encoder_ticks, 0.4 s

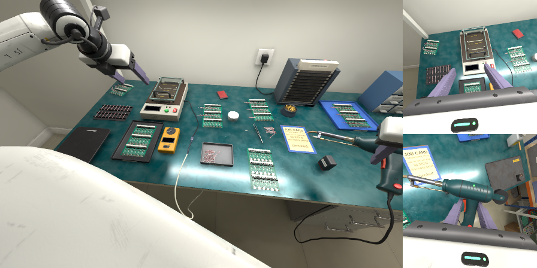R joints 119 45 -124 103 -99 80 -119, 536 -326 178, 29 -34 -89, -14 -94 31, 45. L joints 118 91 -106 115 -110 77 47, 478 495 231, 53 20 -82, 36 -93 1, 88. Torso joints 307. Base. Head 27 50. Camera 139 35 521, 57 29 -77, 45 -89 0
3403,2557,642,3220,919,2958,697,45,3391,3080,846,3362,800,2922,2586,88,307,0,0,2048,2355,2616

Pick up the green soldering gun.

3424,2529,633,3358,847,2970,685,39,3440,3240,807,3282,810,2873,2351,76,307,0,0,2048,2353,2616
